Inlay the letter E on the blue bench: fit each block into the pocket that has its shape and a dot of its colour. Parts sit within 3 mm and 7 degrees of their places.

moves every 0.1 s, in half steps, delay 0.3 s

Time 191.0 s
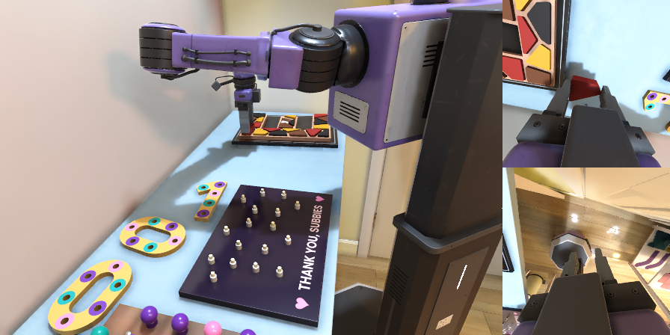C529 R639585523500600500599500517033e633461475 L493595490500600499480499402056e455522414

L606498657504540498500e601520648
L604506649502538500500e610528633
L597520640502538500500e617540620
L583536617502536500500
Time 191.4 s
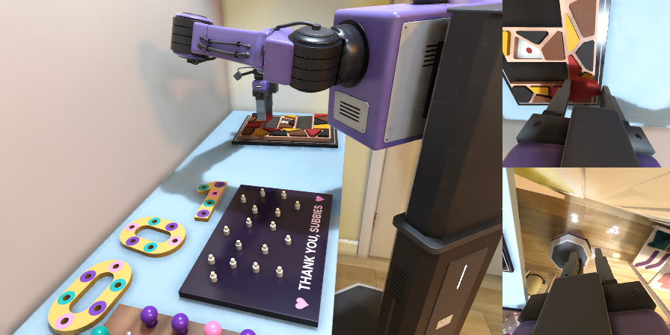C529 R639585523500600500599500517033e633461475 L508595513500600499461499408056e466520440

L562550587504530500500
L541552557504522500500
L521544530
L509530515
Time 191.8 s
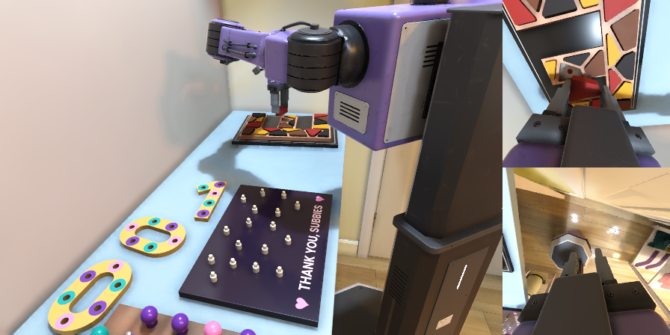C529 R639585523500600500599500517033e633461474 L523599535500600498442499419056e486526462

hold
hold
hold
hold
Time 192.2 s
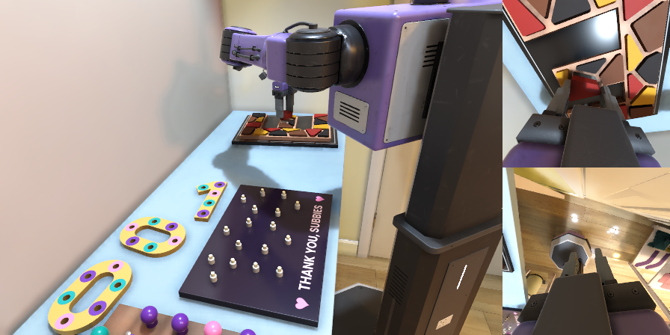C529 R639585523500600500599500517033e634461475 L526605538500600500438500422056e490530465

hold
L498502500
L498506500
L500512500
L500514500
L500516500
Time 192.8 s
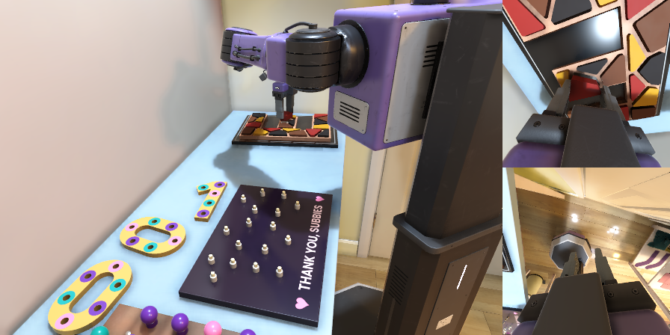C529 R639585523500600500599500517033e634461475 L526605539500600500438500422056e490530465

L500514500
L500510500
hold
hold
